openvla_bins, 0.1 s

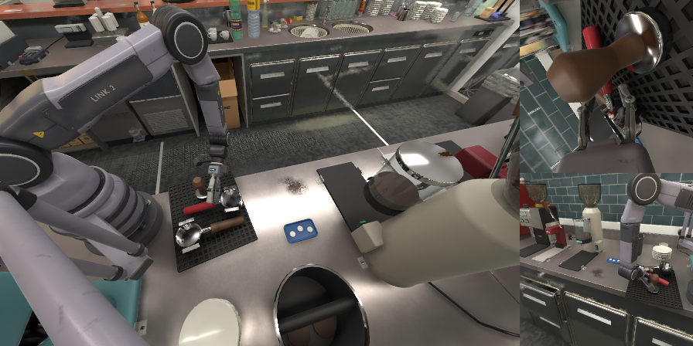R -150 81 559, -8 99 -9, 16 10 98, 40. Camera 557, 0 -59 -81

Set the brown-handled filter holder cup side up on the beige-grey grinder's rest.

128 120 128 128 124 126 112
